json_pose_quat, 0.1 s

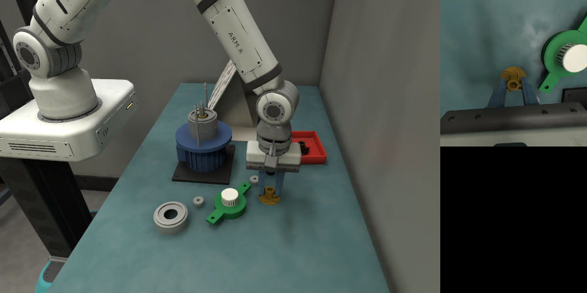R 610 -134 27, 0 0 -100, -100 -1 0, 26. Base. Camera 581 -628 491, -14 81 -57, 99 15 -3
{"arm": {"position": [0.610, -0.134, 0.027], "rotation": [0.002, 0.710, -0.704, 0.002], "gripper": 0.026}, "base": [0.000, 0.000, 0.000]}

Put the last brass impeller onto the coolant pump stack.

{"arm": {"gripper": 0.000}}
